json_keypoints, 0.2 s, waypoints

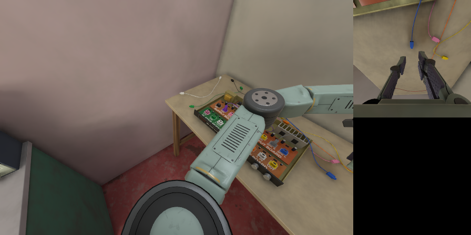R 415 -619 116, -23 -12 -97, 47 -88 0, 30. Base. Camera 235 0 547, 67 0 -75, 0 -100 0
{"arm": {"points": [443.2, -605.0, 231.8, 403.5, -597.3, 116.1, 427.2, -641.5, 115.8]}, "base": [0.0, 0.0, 0.000]}

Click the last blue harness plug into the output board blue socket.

{"arm": {"points": [443.4, -604.8, 223.7, 403.6, -597.2, 108.0, 427.1, -641.5, 107.9]}, "base": [0.1, -0.1, 0.000]}
